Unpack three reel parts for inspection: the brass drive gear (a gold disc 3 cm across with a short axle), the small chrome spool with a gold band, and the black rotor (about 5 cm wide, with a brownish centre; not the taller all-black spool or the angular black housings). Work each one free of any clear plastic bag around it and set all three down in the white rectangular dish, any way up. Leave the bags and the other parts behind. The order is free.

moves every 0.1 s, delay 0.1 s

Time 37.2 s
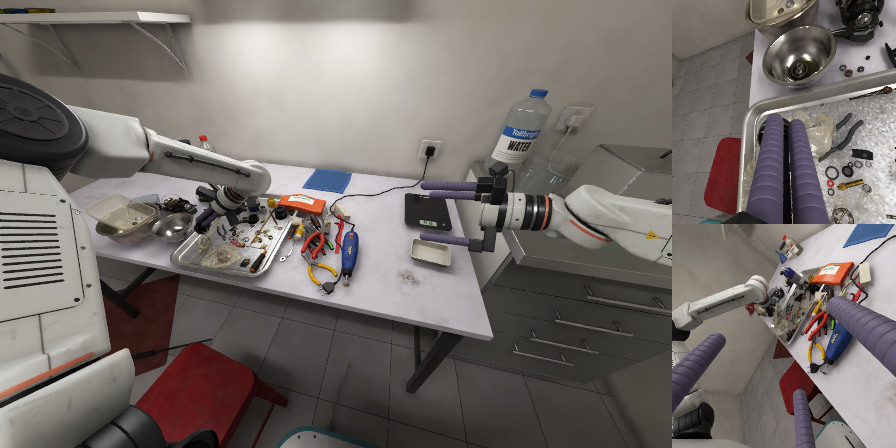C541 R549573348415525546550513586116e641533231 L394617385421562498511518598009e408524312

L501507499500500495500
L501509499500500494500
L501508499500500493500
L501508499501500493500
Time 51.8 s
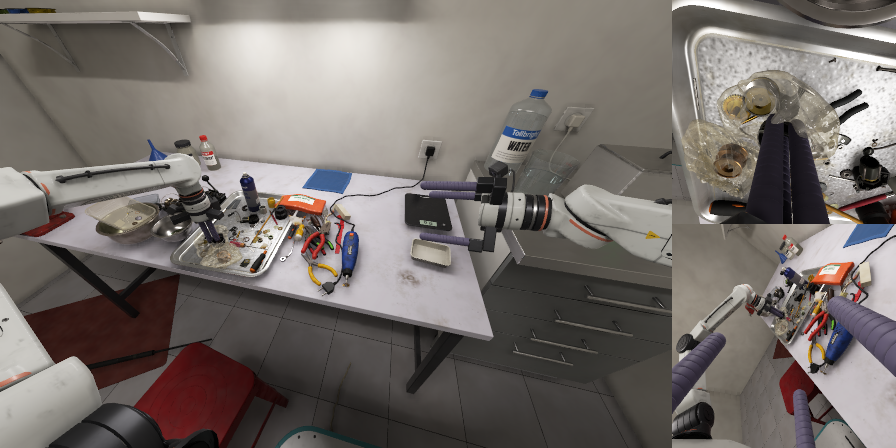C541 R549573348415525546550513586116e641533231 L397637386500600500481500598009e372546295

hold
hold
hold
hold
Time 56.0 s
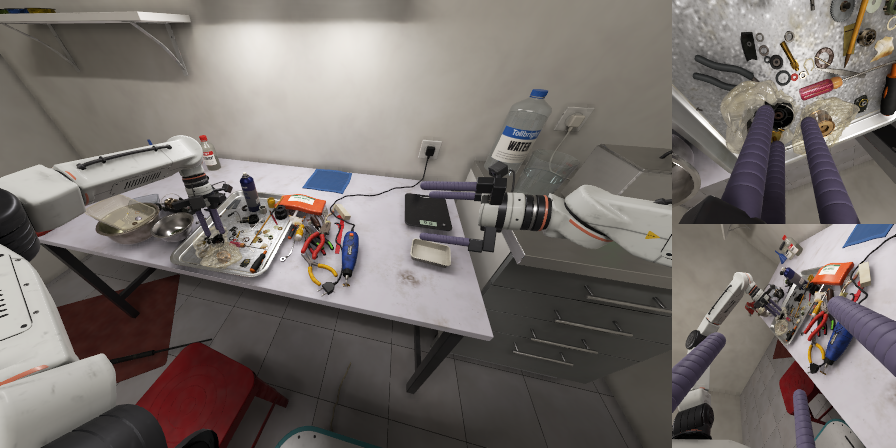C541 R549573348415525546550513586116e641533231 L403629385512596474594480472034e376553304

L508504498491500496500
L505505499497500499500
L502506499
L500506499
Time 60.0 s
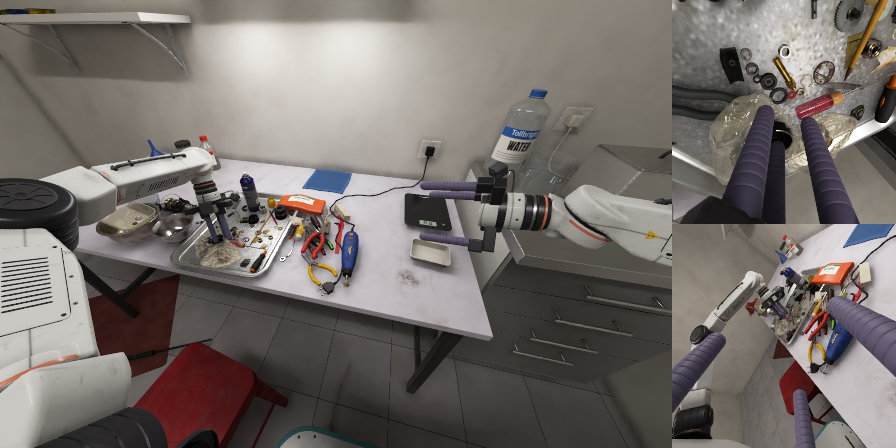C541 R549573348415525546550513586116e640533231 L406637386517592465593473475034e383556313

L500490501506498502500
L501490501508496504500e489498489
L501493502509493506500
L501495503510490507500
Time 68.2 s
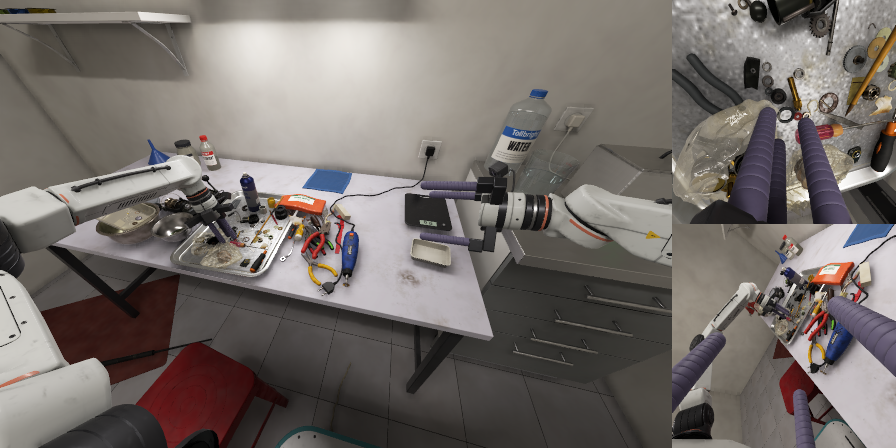C541 R549573348415525546550513586116e641533231 L408640389523597494597476495028e370558299

hold
hold
hold
hold
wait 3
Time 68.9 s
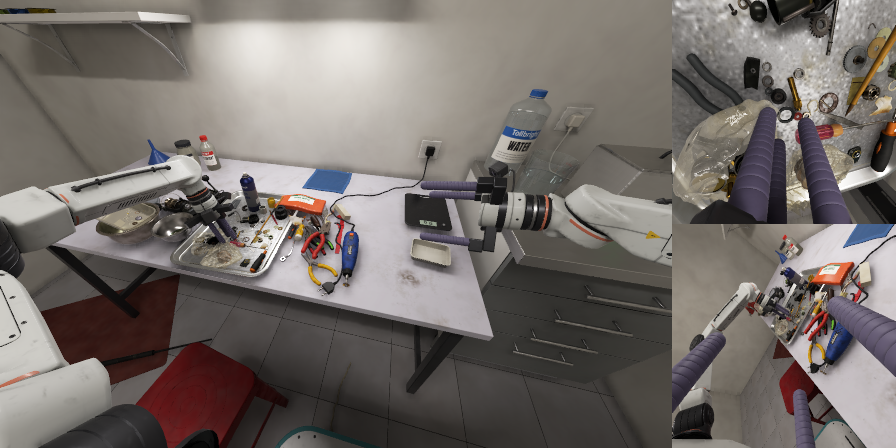C541 R549573348415525546550513586116e641533231 L408640389523597494597476495028e370558299

hold
hold
hold
hold
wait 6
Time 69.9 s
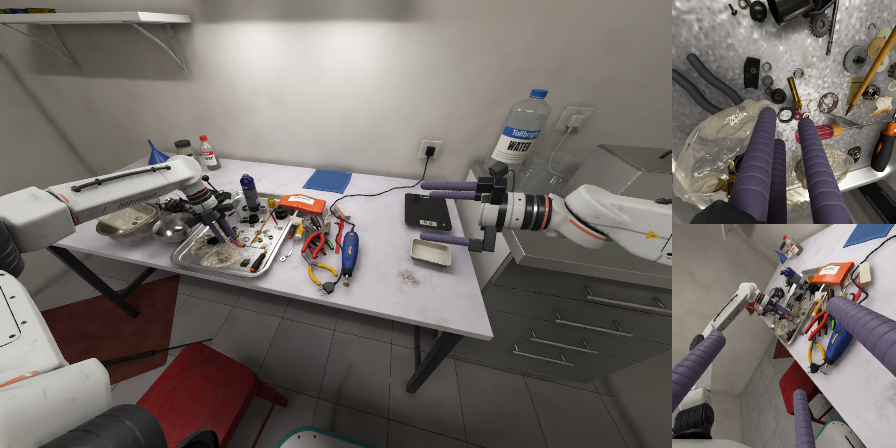C541 R549573348415525546550513586116e641533231 L408640389523597494597476495028e370558299

hold
hold
hold
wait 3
L500500498492499501500
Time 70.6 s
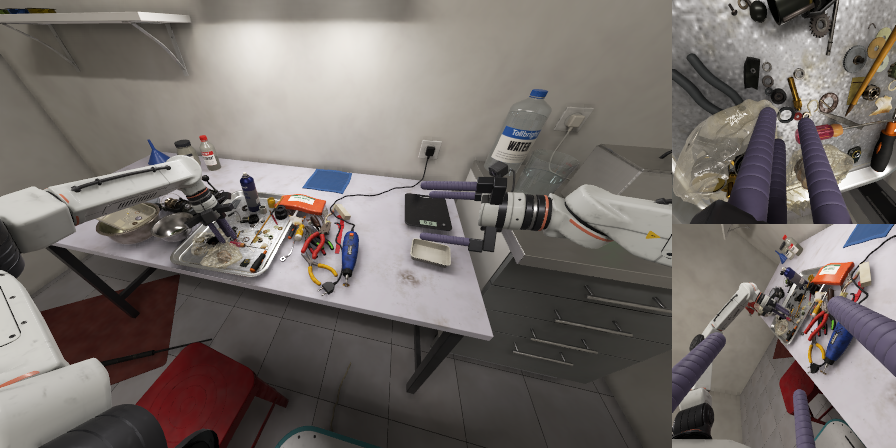C541 R549573348415525546550513586116e641533231 L408640389523597494597476495028e370558299

L500499498484499503500
L501498499482500503500
L501498499483502503500
L500498498485503502500
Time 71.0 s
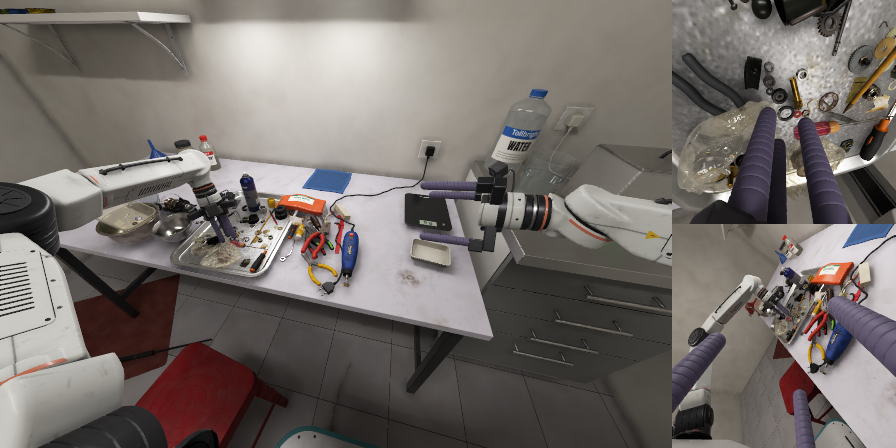C541 R549573348415525546550513586116e640533231 L408639389520594474598479500028e379555309

L499499498487504502500
L500499498492503501500
hold
L500501498
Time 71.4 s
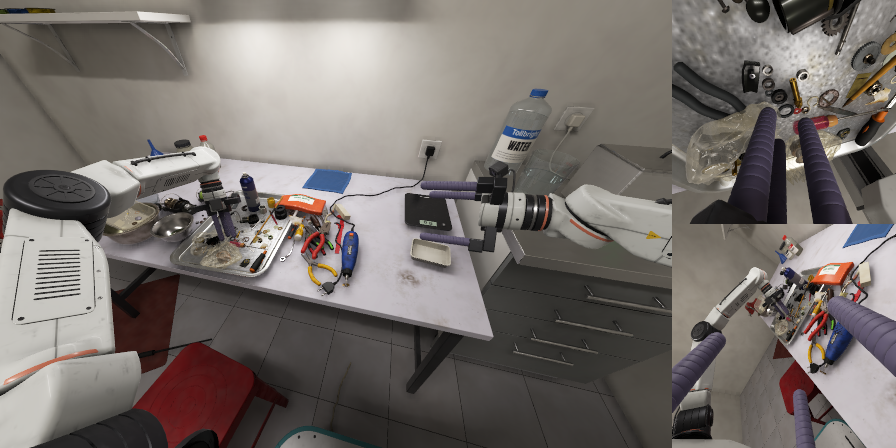C541 R549573348415525546550513586116e640533231 L408638389517590460598481499028e391556319

hold
hold
L499501497500507500513
L497500496501514500500
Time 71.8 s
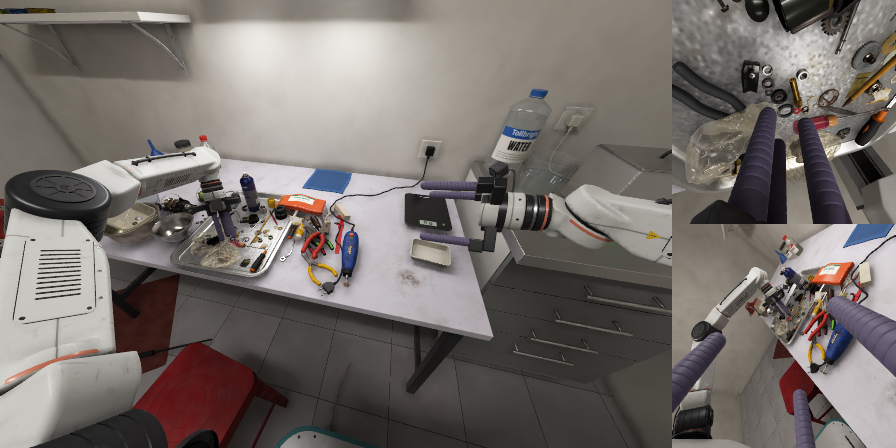C541 R549573348415525546550513586116e641533231 L408638389516590459598481498027e391556319

L497500496502517500500
L496501496501517499500
L496502496501517499500
L497502496501517499500
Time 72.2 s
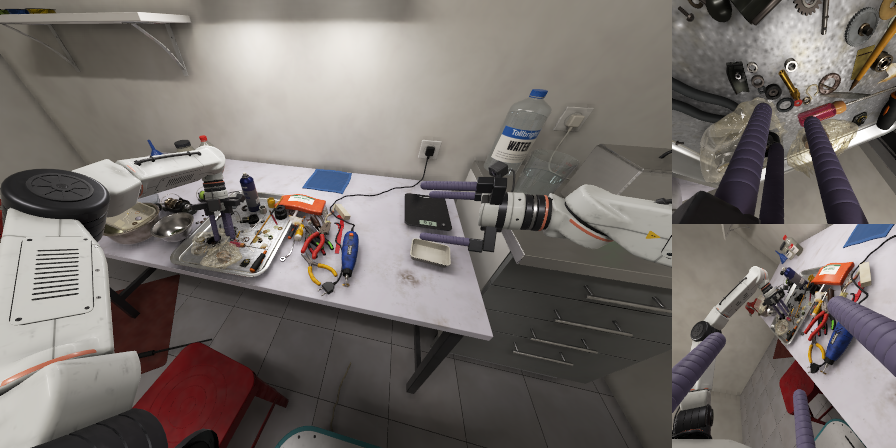C541 R549573348415525546550513586116e641533231 L406638388507591459594481473040e391555319

L497501495501517499500
L497501496501516500500
L498501497501510500500
hold
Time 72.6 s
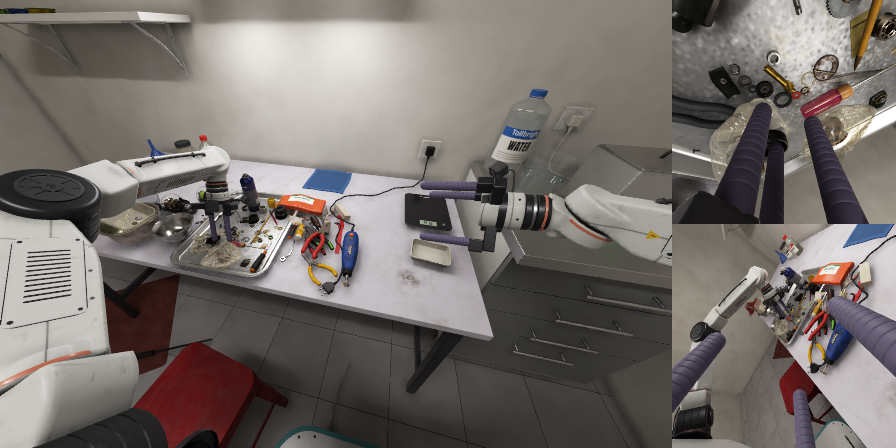C541 R549573348415525546550513586116e641533231 L405638387497592460585481451040e390555318

hold
hold
hold
hold
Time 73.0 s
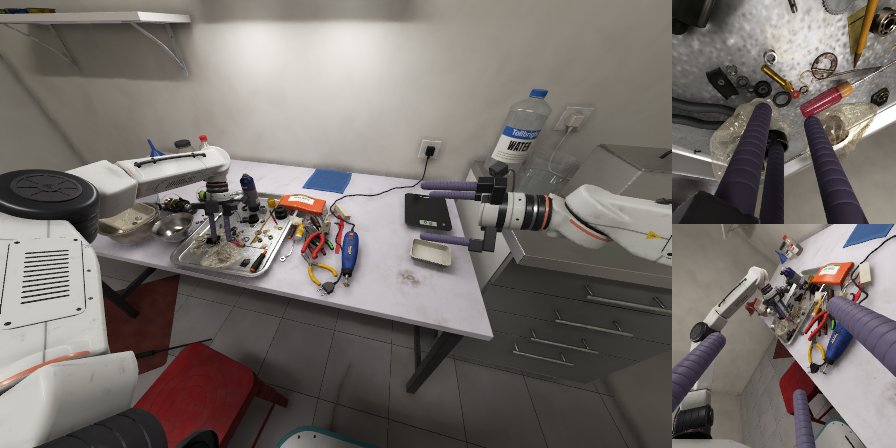C541 R549573348415525546550513586116e641533231 L405638386497592461585481450040e389555317

hold
hold
hold
hold
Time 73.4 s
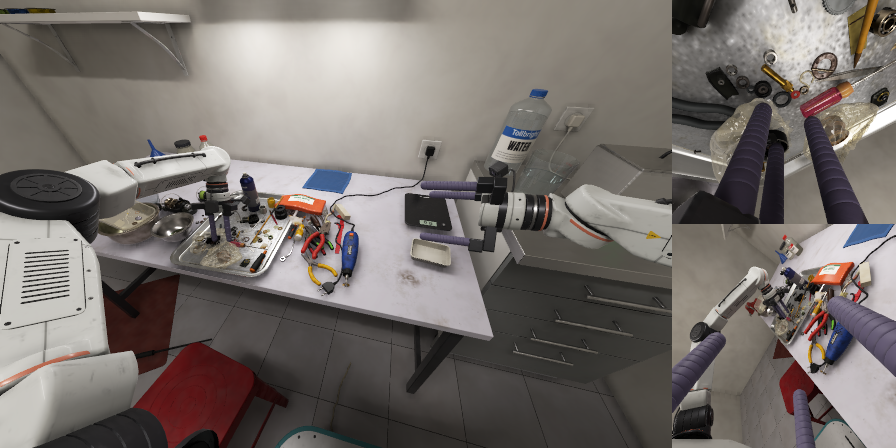C541 R549573348415525546550513586116e641533231 L405638386497592461585481450040e389555317

hold
hold
hold
hold
hold
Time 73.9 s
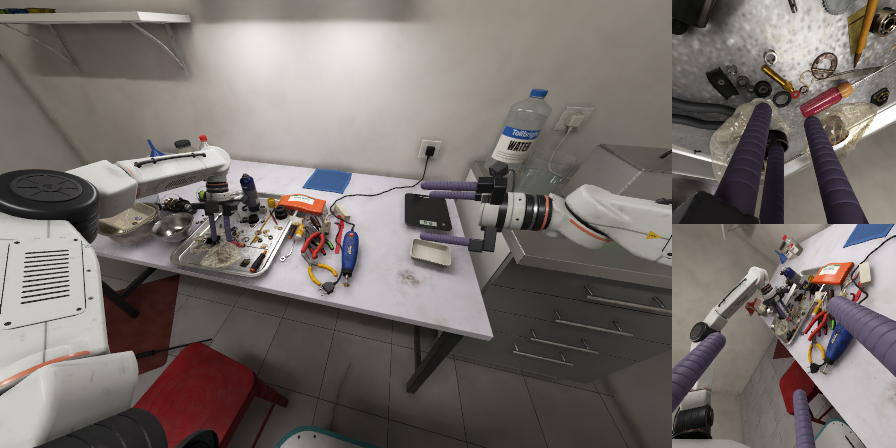C541 R549573348415525546550513586116e641533231 L405638386497592461585481450040e389555317

hold
hold
hold
hold
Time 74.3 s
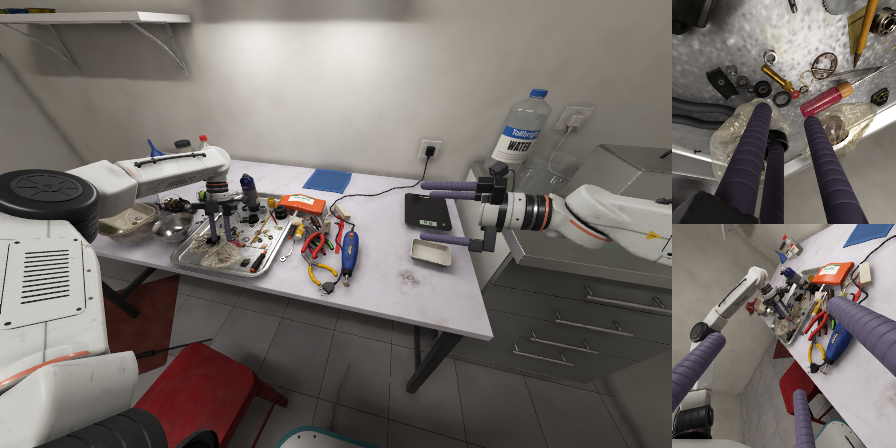C541 R549573348415525546550513586116e641533231 L405638386497592461585481450040e389555317

hold
hold
hold
hold
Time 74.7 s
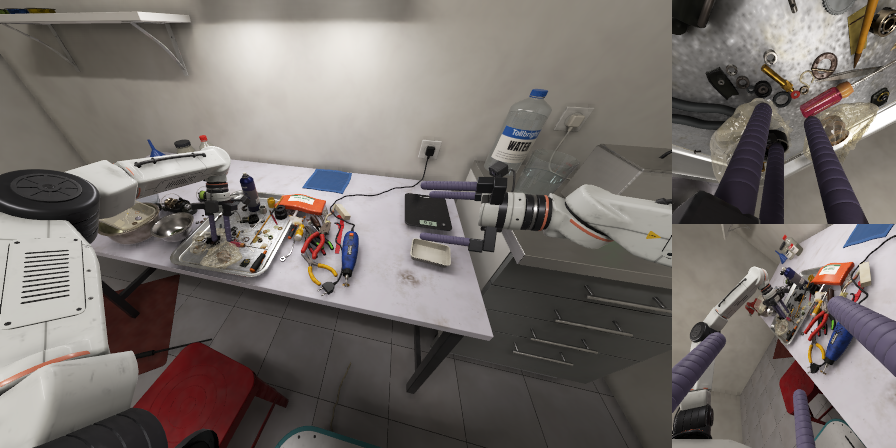C541 R549573348415525546550513586116e641533231 L405638386497592461585481450040e389555317

L500495499503500501500
L499489500506500502500
L497486500510501501500e482497484
L495486499513502499500
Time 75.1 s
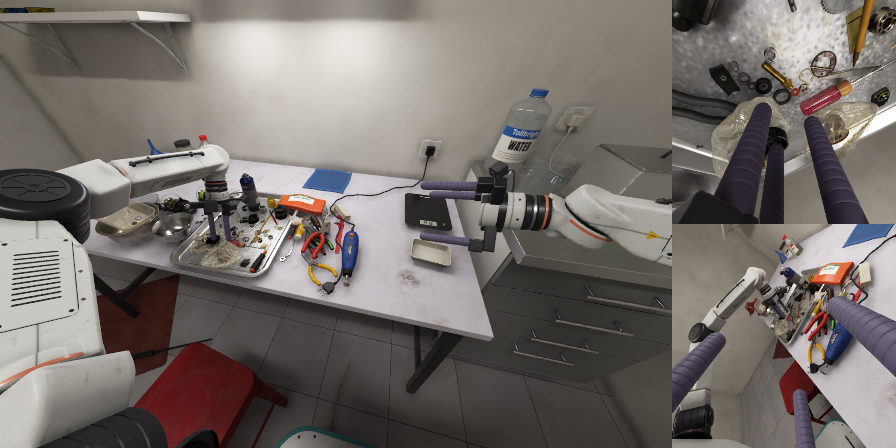C541 R549573348415525546550513586116e641533230 L405636386496593465585485450041e387553315

L491487498515502498500
L489487498516503497500
L489488498516503497500
L490489498514502498500
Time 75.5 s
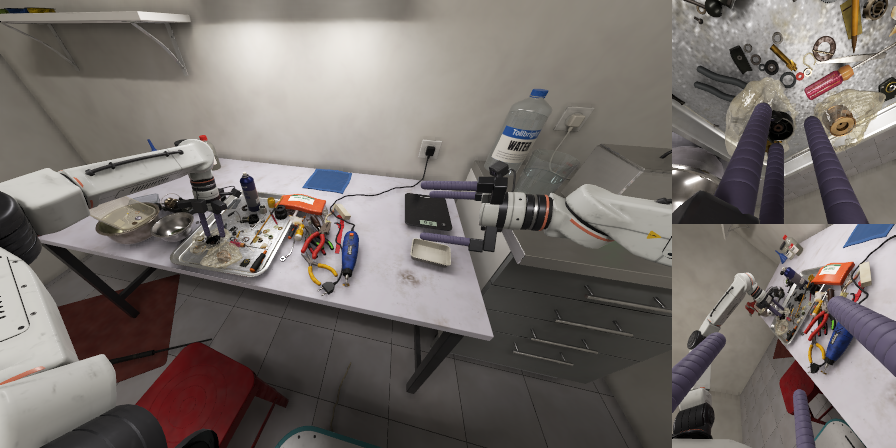C541 R549573348415525546550513586116e641533231 L401631386497599486583494444041e374555302

L495492499509502499500
L499497499503501499500
hold
hold
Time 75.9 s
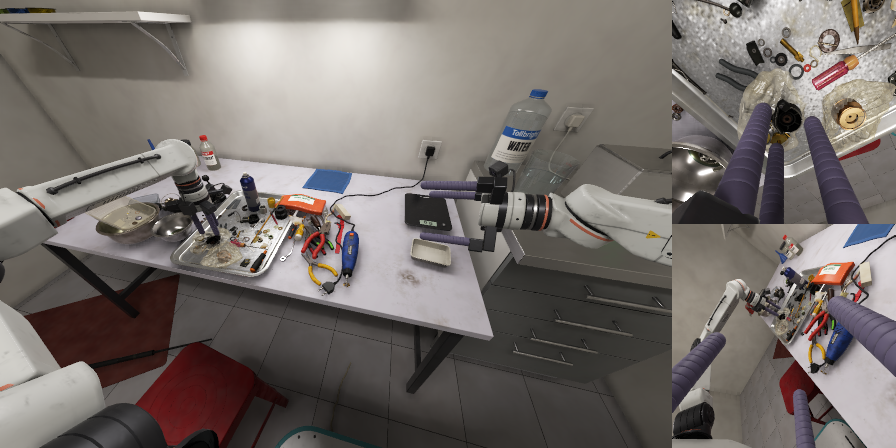C541 R549573348415525546550513586116e641533231 L399628386500600500581500442041e366559293

L497504500500507500476
L494508500500513500500
L495508500500511500500
L497505501500507500500
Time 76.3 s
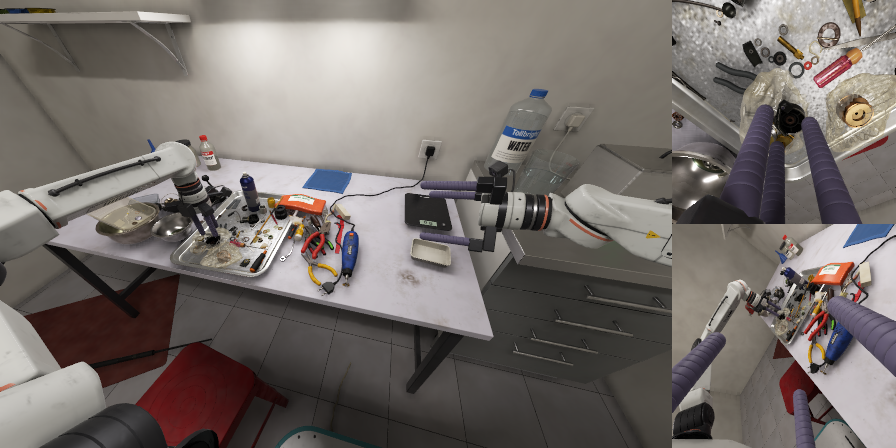C541 R549573348415525546550513586116e641533231 L397630386500600500575500434024e366560293

L498503501500506500500
L500503500500506500500e500511504
L500503500500506500500e498520503
L496503499500504501500e498518502
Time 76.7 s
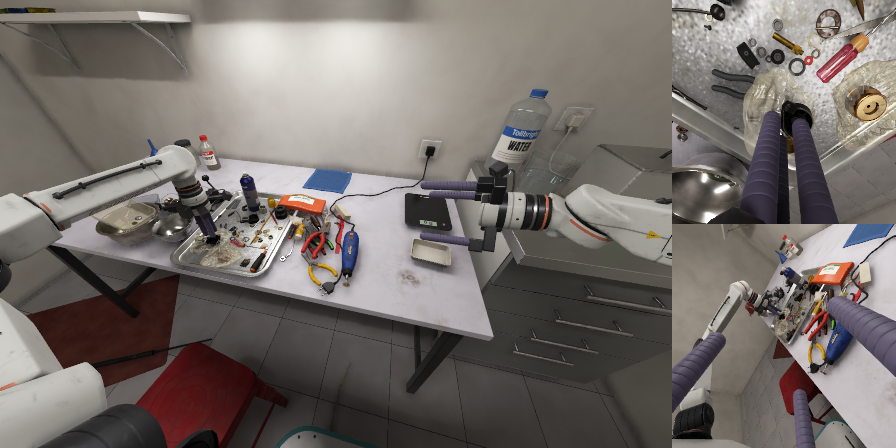C541 R549573348415525546550513586116e641533231 L396632387500600500568500427017e366562294

L496501499501502501500e499509501
hold
hold
L501498499500500500500
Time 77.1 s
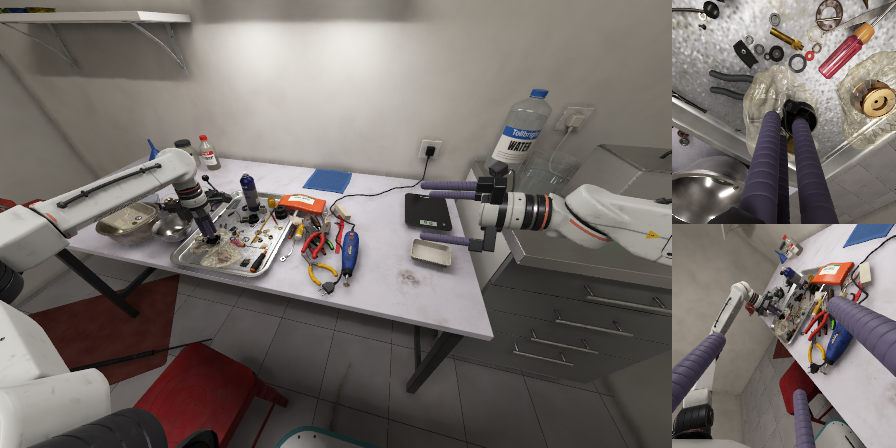C541 R549573348415525546550513586116e641533231 L395634387500600500565500424017e365567293

L501499499
L500502499
L500505499e500506501
L500506499e500509502
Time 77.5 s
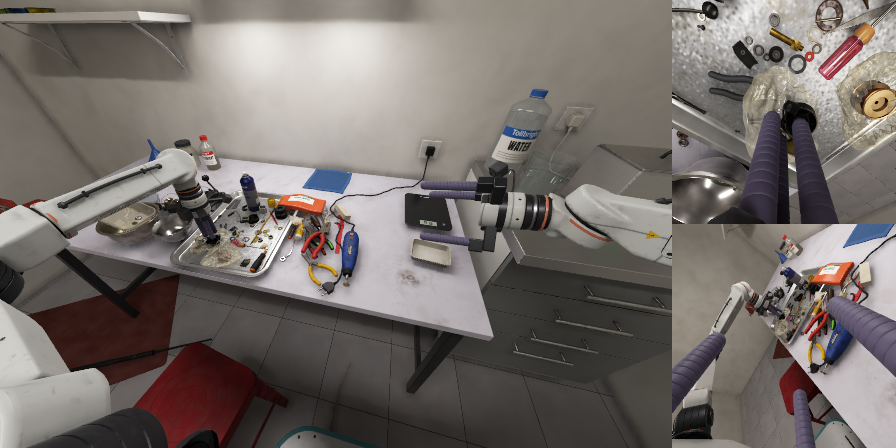C541 R549573348415525546550513586116e641533231 L395634387500600500565500424017e365568294

L500506498
L501502499
L501500499
hold
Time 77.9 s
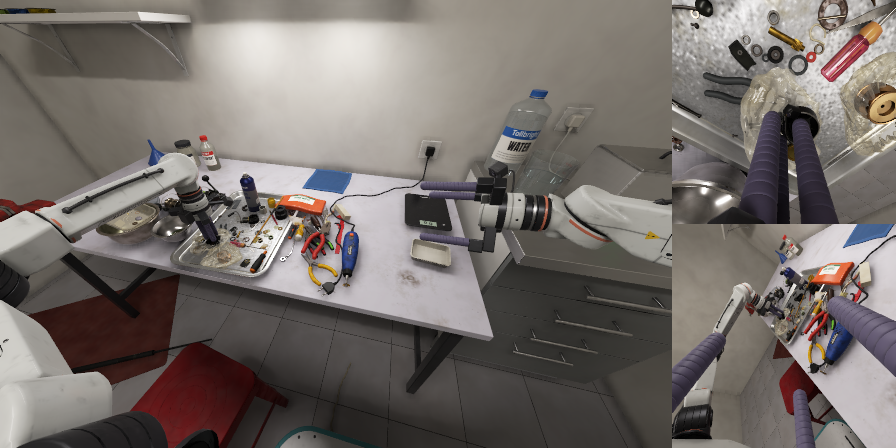C541 R549573348415525546550513586116e641533231 L395637387500600500565500424017e365570294

hold
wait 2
L501499499
hold
hold
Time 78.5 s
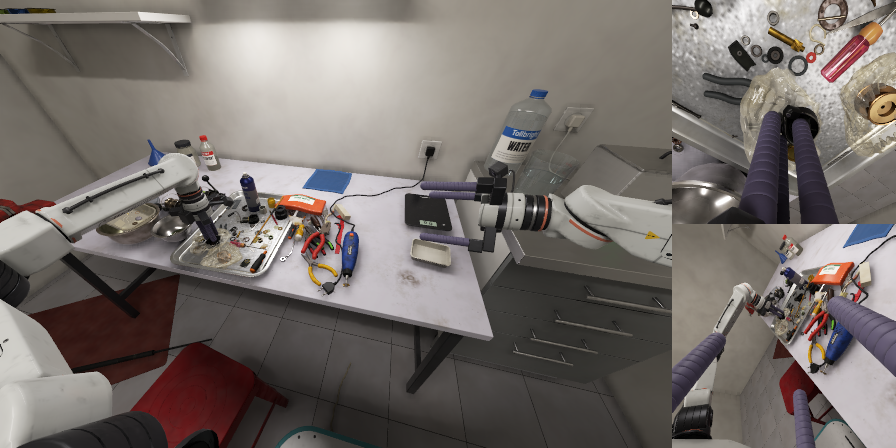C541 R549573348415525546550513586116e641533231 L395637387500600500565500424017e365570294

hold
hold
L501499499500500500483
hold
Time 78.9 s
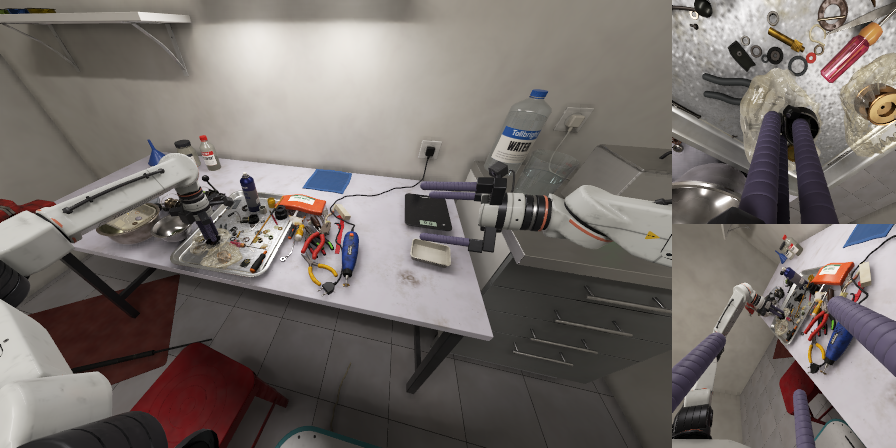C541 R549573348415525546550513586116e641533231 L395637387500600500565500424017e365570294

hold
hold
hold
hold
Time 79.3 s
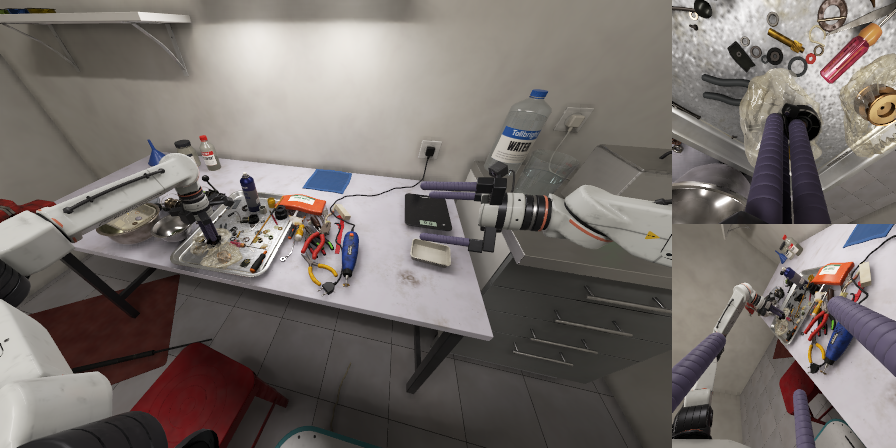C541 R549573348415525546550513586116e641533231 L396637387500600500565500424010e365570294

hold
hold
hold
hold
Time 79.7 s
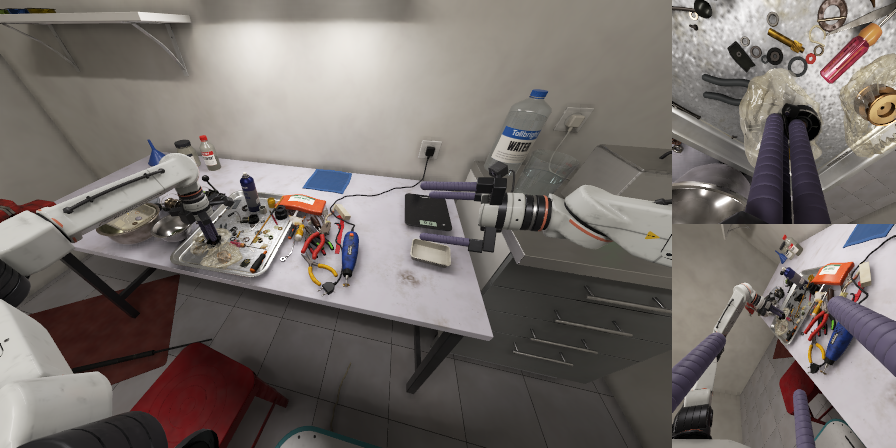C541 R549573348415525546550513586116e641533231 L396637387500600500565500424010e365570294

L500498499
hold
hold
hold
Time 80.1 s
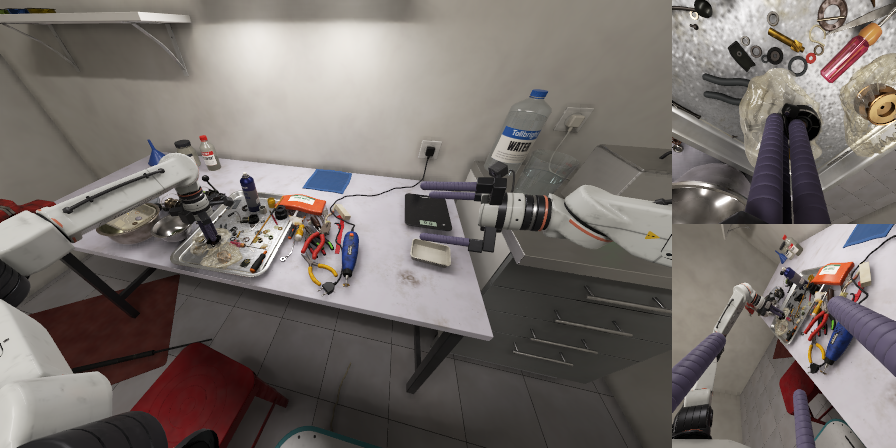C541 R549573348415525546550513586116e641533231 L395637387500600500565500424010e365570294

hold
hold
hold
L501495499
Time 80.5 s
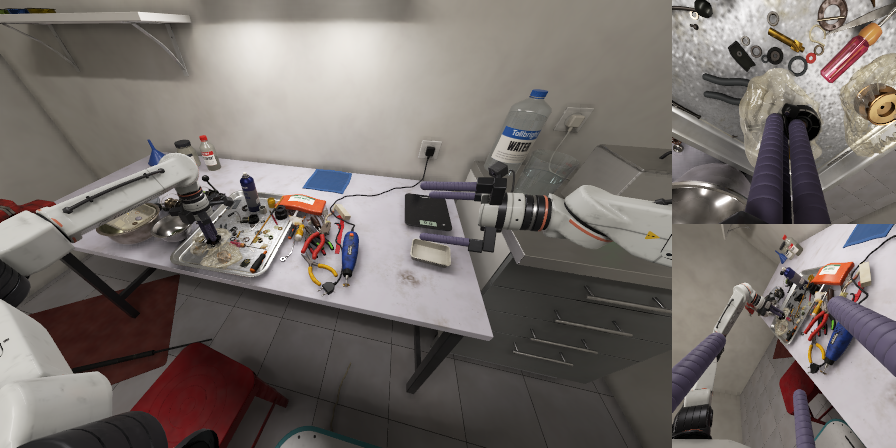C541 R549573348415525546550513586116e641533231 L395637387500600500565500424010e365570294

L502492499
L503490499
L505490498
L506491498
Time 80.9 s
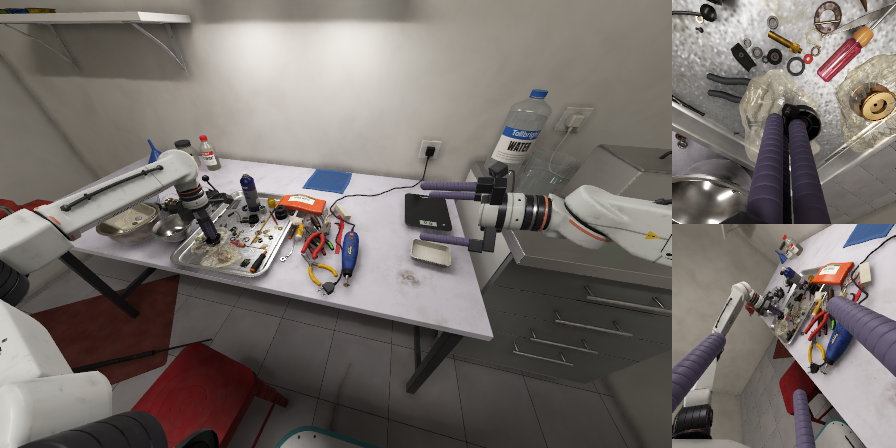C541 R549573348415525546550513586116e641533231 L396634387500600500565500424010e365570294

L505492498
L503495498
hold
hold
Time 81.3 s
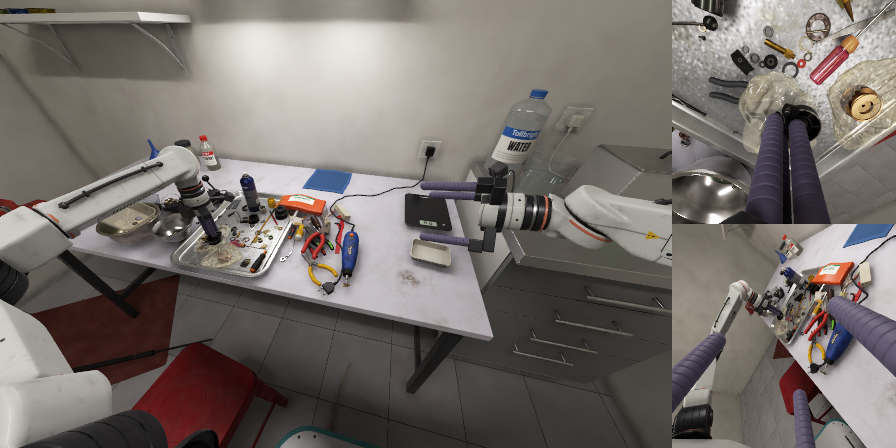C541 R549573348415525546550513586116e641533231 L398632387500600500565500424010e365569294

hold
L498501500
L496504500
L495506500
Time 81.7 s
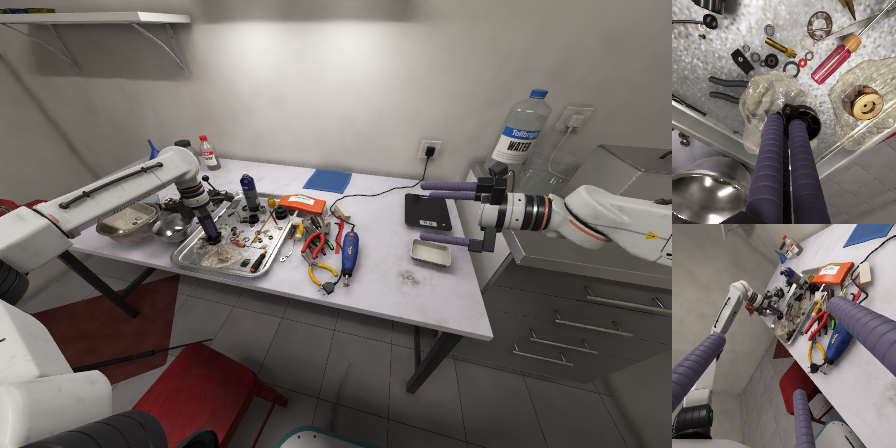C541 R549573348415525546550513586116e641533231 L397633387500600500565500424010e365569294

L496506500
L497506500
L499506499
L500503499
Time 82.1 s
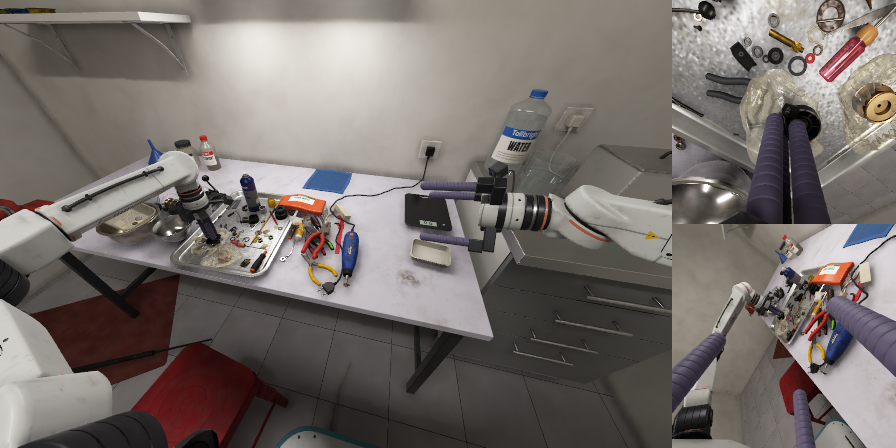C541 R549573348415525546550513586116e641533231 L395636387500600500565500424009e365570294

hold
hold
L501499499500500500510
L501499499500500500507
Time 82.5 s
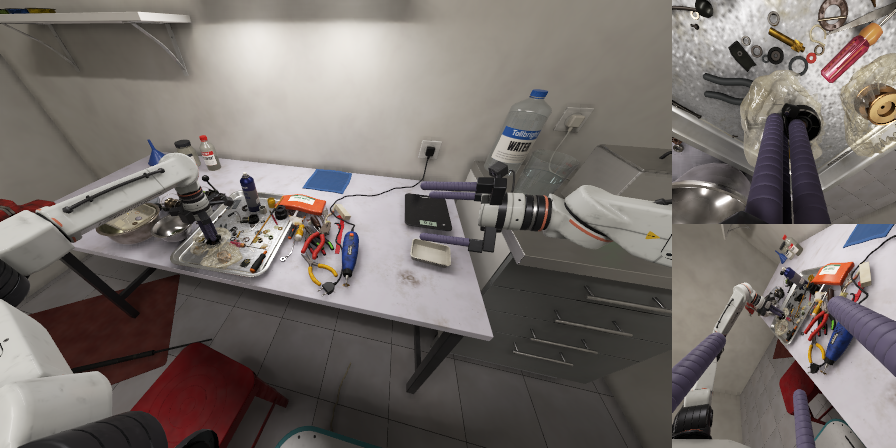C541 R549573348415525546550513586116e641533231 L395637387500600500565500424009e365570294

hold
hold
L500498499
L500495499
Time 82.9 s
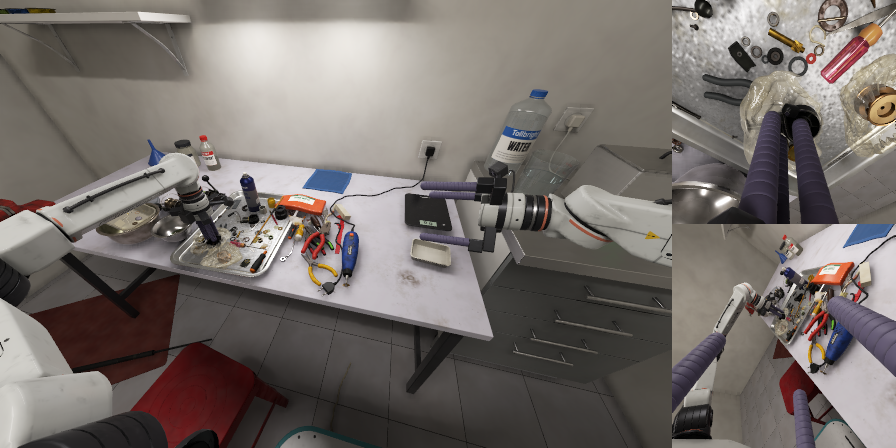C541 R549573348415525546550513586116e641533231 L395637387500600500565500424017e365570294

L500492499
L501489499
L501489499
L501493499
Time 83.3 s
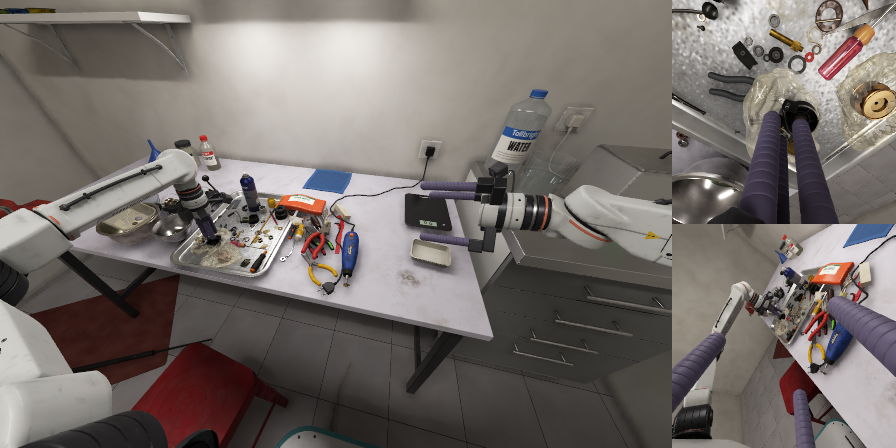C541 R549573348415525546550513586116e641533231 L396634387500600500565500424017e365569294

hold
hold
hold
L504498498495496499524
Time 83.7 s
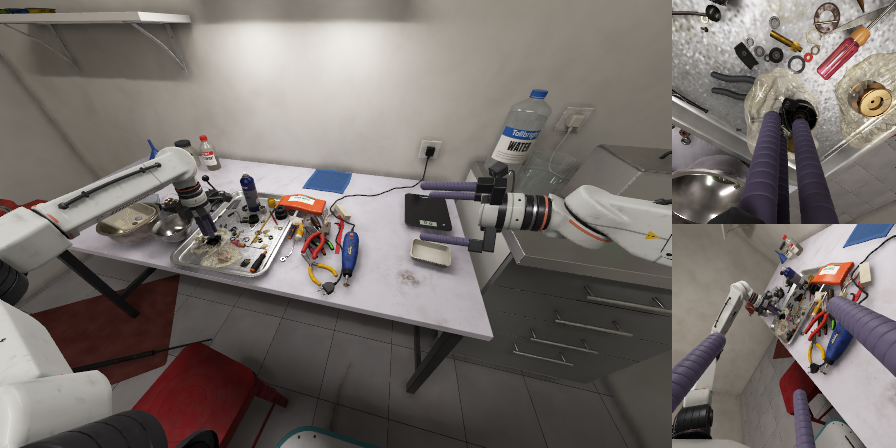C541 R549573348415525546550513586116e641533231 L396633387500600500565500424017e365569294

L509498497490493498500
L511498498488491498500
L511498497488491498500
L510497497489491498500
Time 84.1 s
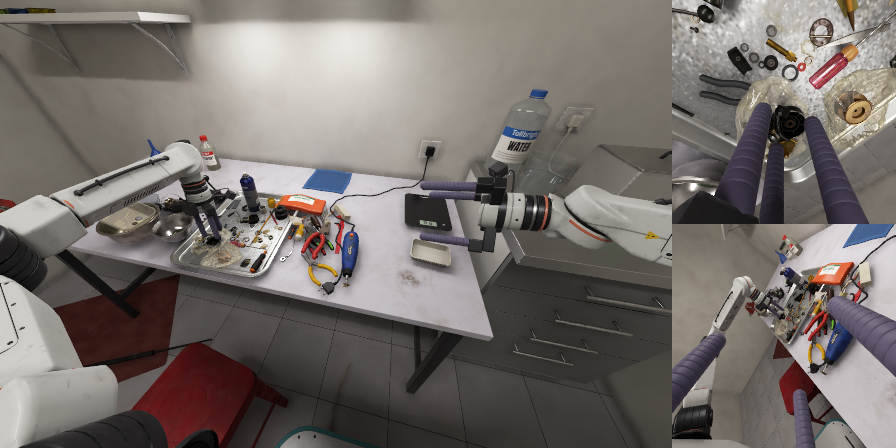C541 R549573348415525546550513586116e641533231 L398633387503599488572490431041e369566300

L510497497489491498500
L511498497488491497500
L510498497489492497500
L506498498493495499500
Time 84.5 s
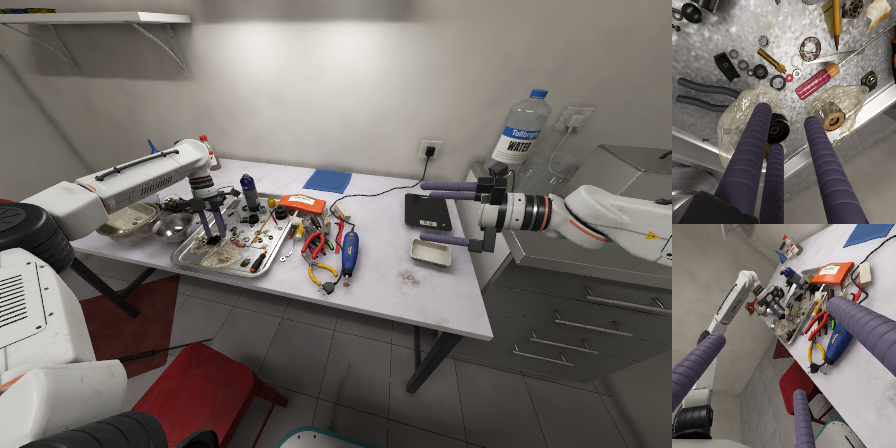C541 R549573348415525546550513586116e641533231 L403632386510595469580474446041e377563308

hold
L501498499
hold
hold
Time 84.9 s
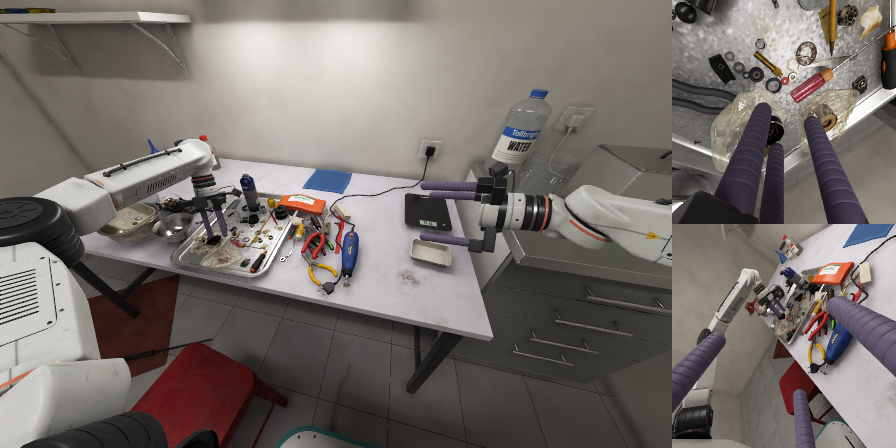C541 R549573348415525546550513586116e641533231 L404632386511593465582471450041e380563311

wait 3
L500500498
L500502498
L501504498
L501505498
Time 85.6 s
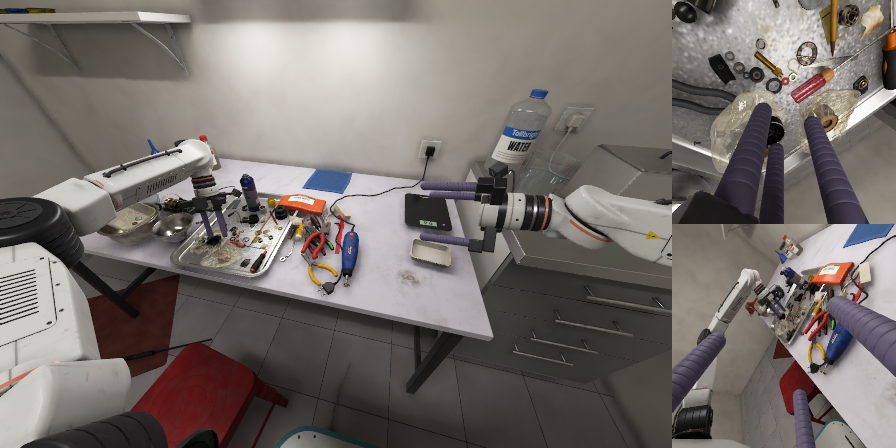C541 R549573348415525546550513586116e641533231 L404632386511593466582472450041e379563311

L501505498
L501504498
L501503499
L500503499
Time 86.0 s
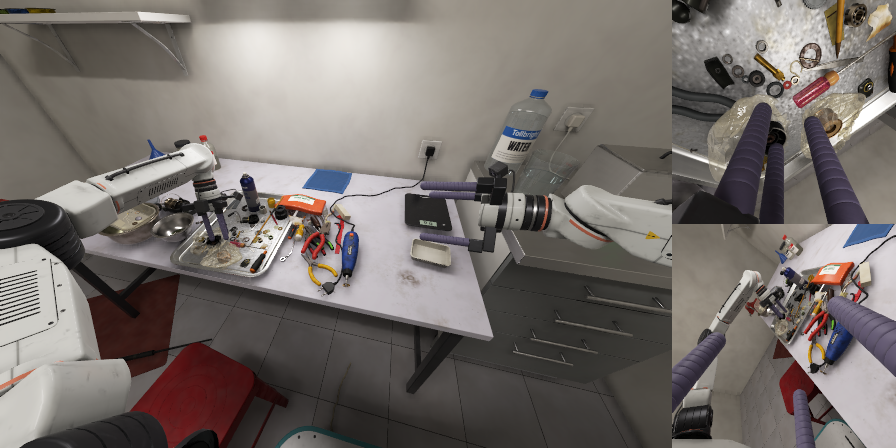C541 R549573348415525546550513586116e641533231 L405635385511593466582471450041e379564311

L500503499
L500503499
L501503499
L501503499
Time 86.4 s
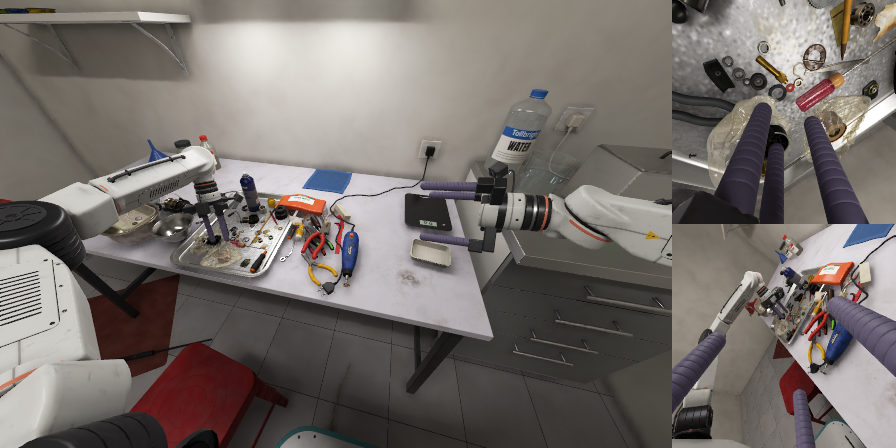C541 R549573348415525546550513586116e641533231 L405637385511593466582471450041e379565311

L501503499
L500502499
hold
hold
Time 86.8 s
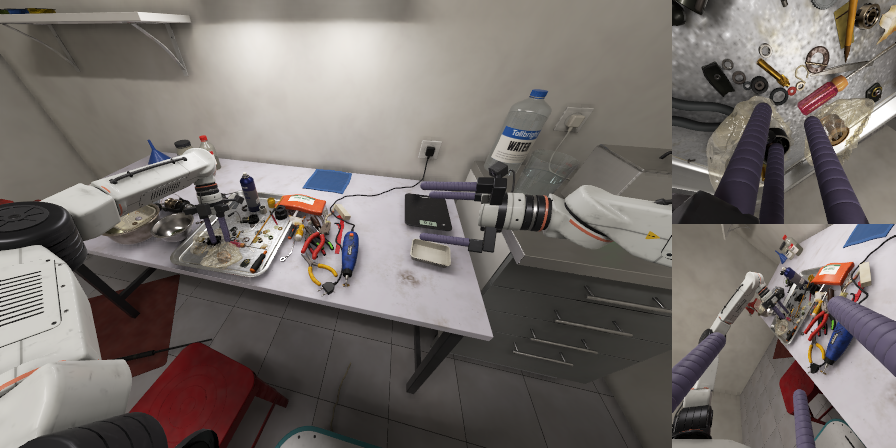C541 R549573348415525546550513586116e641533231 L405638385511593466582472450041e379565311

L500499499
hold
hold
hold
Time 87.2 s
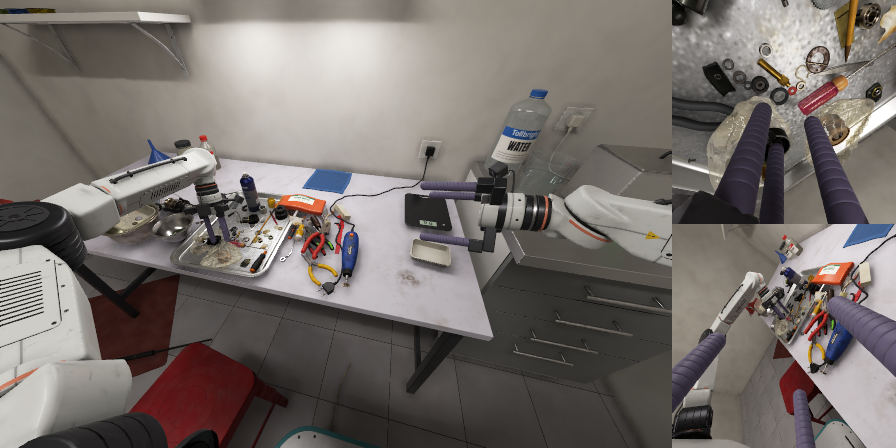C541 R549573348415525546550513586116e641533231 L405638385511593466582472450041e379565311

hold
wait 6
L501502499502498500500
L501504499503496500500
L501504498
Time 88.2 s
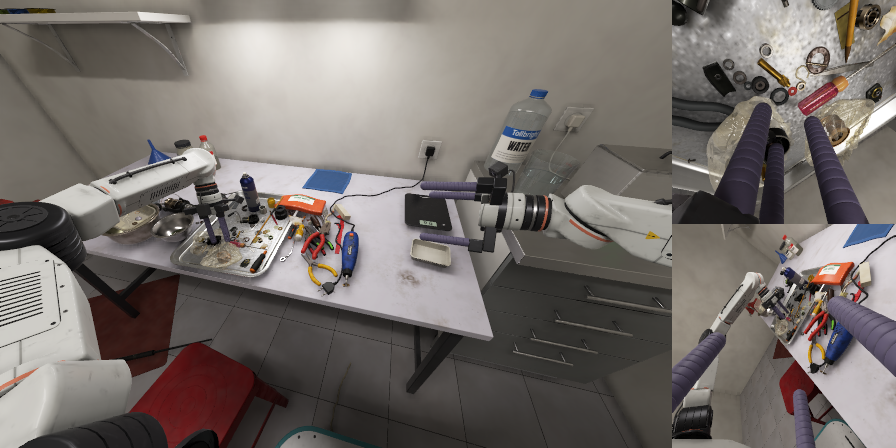C541 R549573348415525546550513586116e641533231 L405639385512594467582472450041e379565311

hold
hold
hold
hold
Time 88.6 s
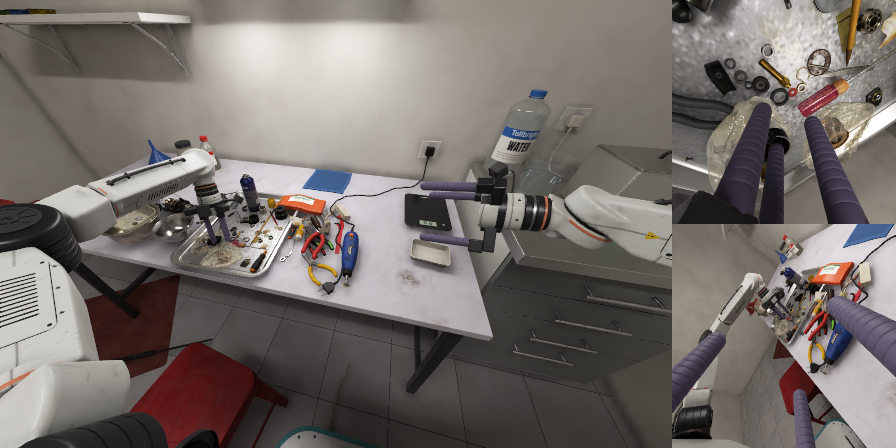C541 R549574348415525546550513586116e641533231 L405639386512594468583473452041e378565310

L501504497502496499513
L502504495503493500500
L502504494504492500500
L502504495504493499500
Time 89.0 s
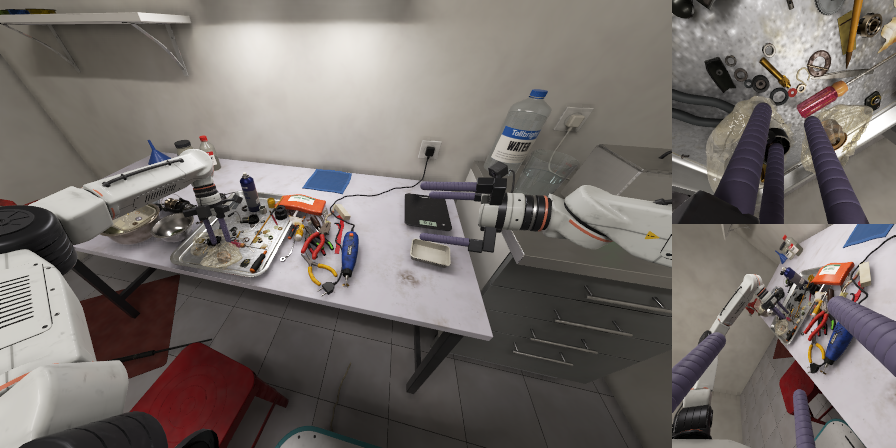C541 R549574348415525546550513586116e641533231 L405639385513595471586475455043e376565308

L501504496502495499500
hold
hold
hold
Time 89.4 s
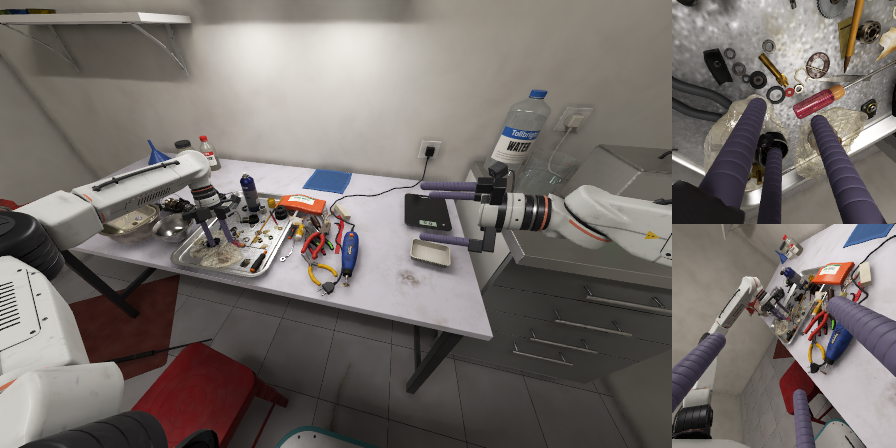C541 R549573348415525546550513586116e641533231 L406639384515596475589476461054e373565305

hold
hold
hold
hold
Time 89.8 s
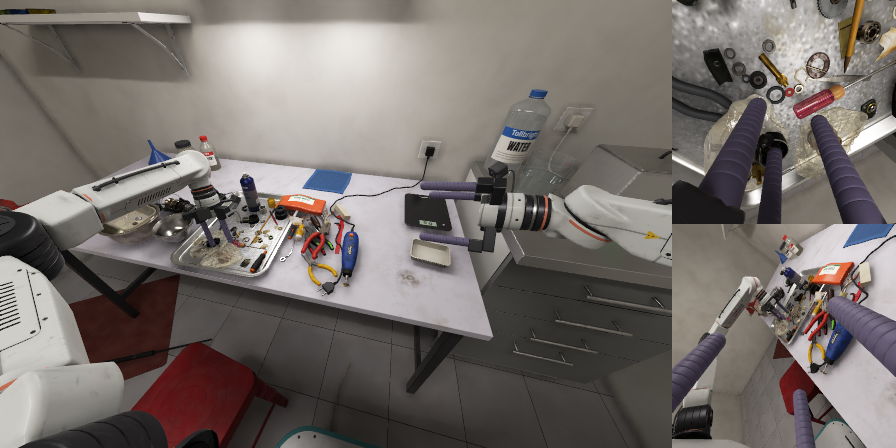C541 R549573348415525546550513586116e641533231 L406639384515596475589476461054e373565305

hold
hold
hold
hold
